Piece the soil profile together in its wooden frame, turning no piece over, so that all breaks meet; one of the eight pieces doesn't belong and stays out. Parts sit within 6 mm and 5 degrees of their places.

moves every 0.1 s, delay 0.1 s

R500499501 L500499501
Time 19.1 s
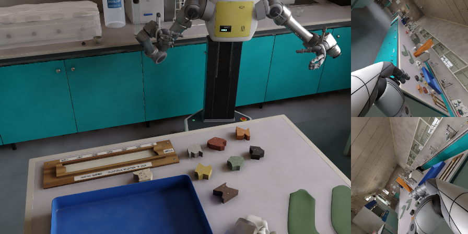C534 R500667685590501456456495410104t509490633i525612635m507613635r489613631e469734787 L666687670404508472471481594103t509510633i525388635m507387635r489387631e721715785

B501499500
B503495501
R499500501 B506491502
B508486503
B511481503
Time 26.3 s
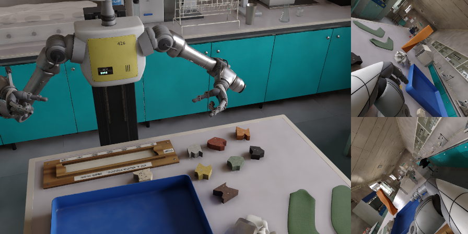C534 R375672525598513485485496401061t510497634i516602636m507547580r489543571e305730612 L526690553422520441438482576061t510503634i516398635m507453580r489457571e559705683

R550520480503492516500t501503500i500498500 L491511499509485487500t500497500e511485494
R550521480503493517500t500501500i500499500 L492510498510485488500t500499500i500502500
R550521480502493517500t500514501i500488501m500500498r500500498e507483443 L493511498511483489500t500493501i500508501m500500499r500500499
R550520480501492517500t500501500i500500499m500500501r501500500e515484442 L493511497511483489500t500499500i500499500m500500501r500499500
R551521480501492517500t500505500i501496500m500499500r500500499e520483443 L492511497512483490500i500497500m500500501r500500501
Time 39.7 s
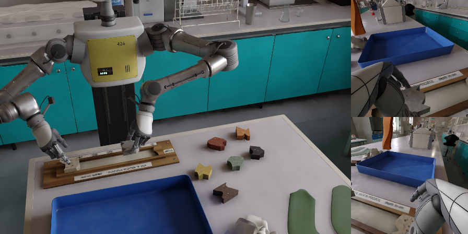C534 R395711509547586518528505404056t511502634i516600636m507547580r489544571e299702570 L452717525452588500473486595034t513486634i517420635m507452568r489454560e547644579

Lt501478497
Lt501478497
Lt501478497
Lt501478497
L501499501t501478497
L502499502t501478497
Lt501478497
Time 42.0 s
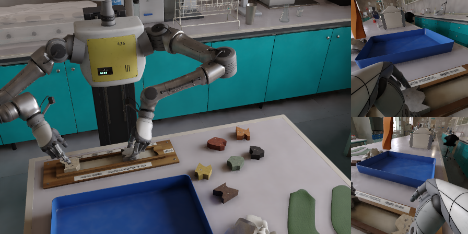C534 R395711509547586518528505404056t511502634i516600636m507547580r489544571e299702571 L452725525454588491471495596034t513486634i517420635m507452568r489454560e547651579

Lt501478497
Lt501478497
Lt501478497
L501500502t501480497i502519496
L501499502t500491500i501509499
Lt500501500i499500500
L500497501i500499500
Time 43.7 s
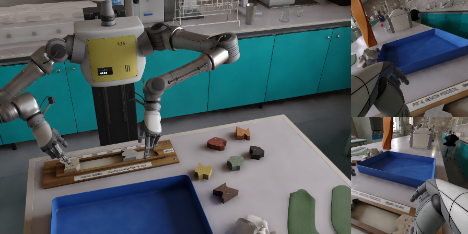C534 R395712509547586518528505404056t511502634i516600636m507547580r489544571e299702570 L471712515474596494465497594057t510500634i517399636m507453579r489456570e548634582

L549493473506494484500
L549495473506494483500m500500501
L548497473506495483500
L548499473507495484500
L549500472507495484500
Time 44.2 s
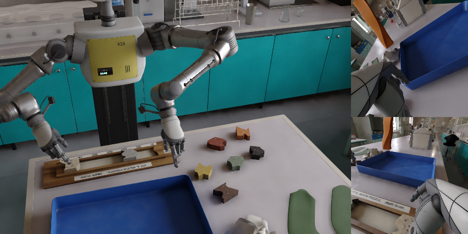C534 R395711509547587518528505404056t511502634i516600636m507547580r489544571e299702570 L496710501501600503456497590056t511499634i517399636m507453580r489457571e545630580

L549501472507495484500
L548503472507494484500
L548504472507494484500
L548506472507495484500
L545509474507495485500
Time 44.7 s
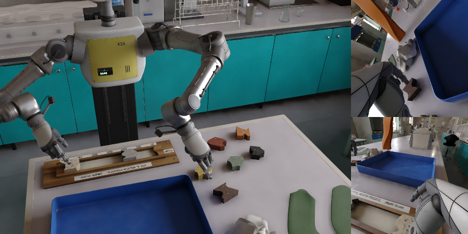C534 R395711509547587518528505404056t511502634i516600636m507547580r489544571e299702570 L526712484530593521445498584056t511499634i517399636m507453580r489457571e533634570

L541511477506495486500
L532512483504497489500
L521514490503499493500
L512511495501499496500
hold
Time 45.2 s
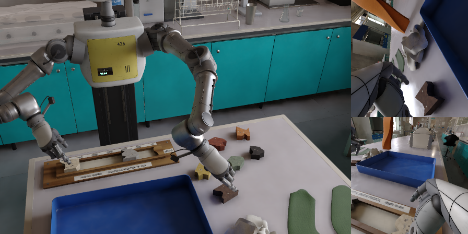C534 R395711509547587518528505404056t511502634i516600636m507547580r489544571e299702570 L541717476542585532440499580056t511499634i517399636m507453580r489457571e522643562

hold
L500500502499501499500
hold
Lt500501500
L500504502t501497500i500504500
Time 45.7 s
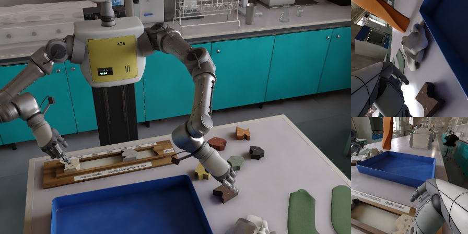C534 R395711509547586518528505404056t511502634i516600636m507547580r489544571e299702570 L541718475543585531441501580056t510499634i517399636m507453580r489457571e521645562

L500511502
L500516502i500504500
L500519502t501497500i500504500
L500519502t501497500i500504500
L501516502t501496500i500504500
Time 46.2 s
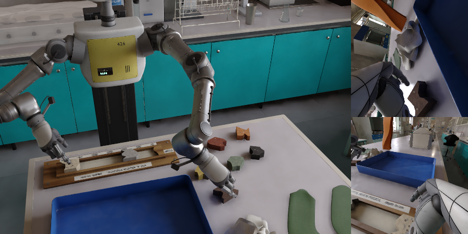C534 R395711509547586518528505404056t511502634i516600636m507547580r489544571e299702570 L541727476543585531441501580048t511494634i517406636m507453580r489457571e519650561

L501509502t501496500i500504500
Lt501496500i500504500
L500500502t501497500i500505500
Lt500497500i499505500
Lt500497500i499505500
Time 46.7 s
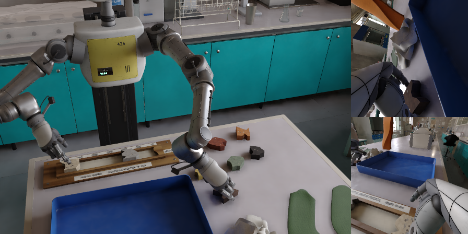C534 R395711509547586518528505404056t511502634i516600636m507547580r489544571e299702570 L541730476543585531441501580039t512489634i517413636m507453580r489457571e519652561

Li500505500
Lt500498500i500505500
Lt500498500i501500500
Lt500502500i500499500
Lt500495500i501507499m500500499
Lt500487499i501516498m500500497r500500497
Lt501478497i502523495m500500496
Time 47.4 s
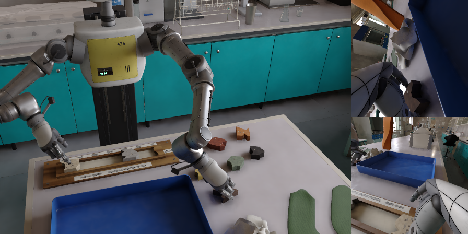C534 R395711509547586518528505404056t511502634i516600636m507547580r489544571e299702570 L541730476543585531441501580034t513486634i517419635m507453579r489457570e519652561

Lt501479497r500500497
Lt501477496i502522495m500500497r500500497
Lt501477496m500500497r500500497
L500498502t501477496m500500497r500500497
Lt501477496m500500497r500499497
Lt501478496m500500497r500499497
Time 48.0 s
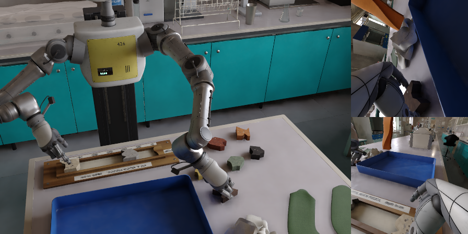C534 R395711509547586518528505404056t511502634i516600636m507547580r489544571e299702570 L541729476543585531441501581033t513486634i516419635m507453573r489457565e519652561

Lt501478496m500500497r500499497
Lt501478496m500500497r500499498
L501494503t501477497m500499497r500499498
L500481505500499500500t501477497r500499499
L499471511500494500500t501477497m500498499r500499499
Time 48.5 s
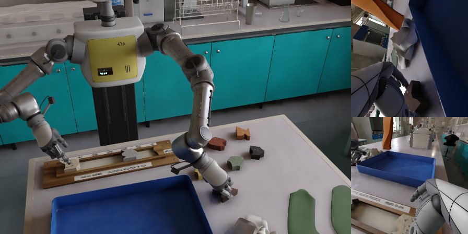C534 R395711509547586519528505404056t511502634i516600636m507547580r489544571e299702570 L541728476543585531441501580033t513486634i516419635m507452568r489455561e520649561

L496470525501484501500t501477496
L493476537501475501500t501477496
L491482540501471501500t501477496
L489488540502470501500t501478496i503522495
L487491539502469501500t501478496
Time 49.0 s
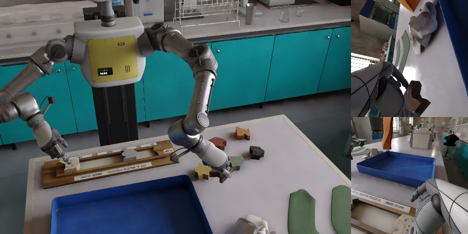C534 R395711509547586518528505404056t511502634i516600636m507547580r489544571e299702570 L537716492528585544415500553034t513486634i516419635m507451568r489454560e523641563

L486492538502468502500t501478496
L485493536502469502500t500478497
L483494534502469501500t500478497e497501499
L481495532501468501500t500478497e495495498
L479496530501468502500t500477496e496493499
